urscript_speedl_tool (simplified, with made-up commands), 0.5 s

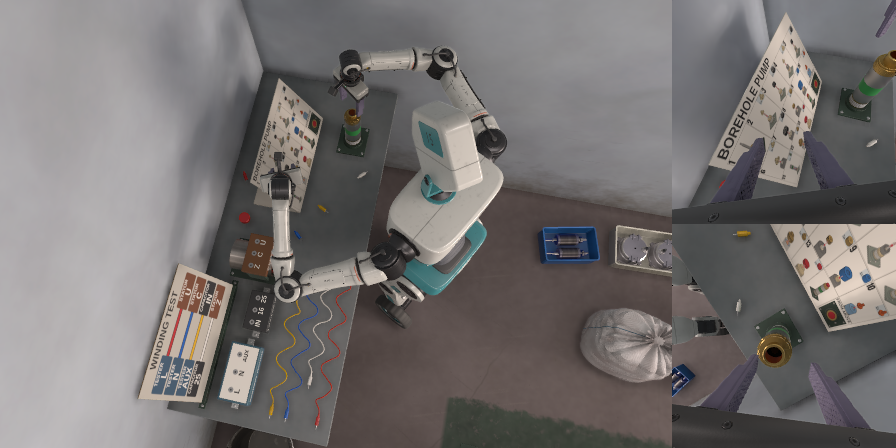R -17 1653 927, 0 100 0, -63 0 78, 76. L -250 1628 671, -10 82 57, 98 -3 21, 59. Base. Camera 1912, -4 96 28, 100 4 0

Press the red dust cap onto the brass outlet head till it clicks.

right: speedl(in_tool([-0.105, 0.170, -0.001, 0.00, 0.00, 0.00]), a=5)
right: rq_move(103)
left: speedl(in_tool([-0.158, -0.095, -0.008, 0.25, -0.14, -0.42]), a=5)
left: rq_move(138)
set_base([0.000, 0.000, 0.000])
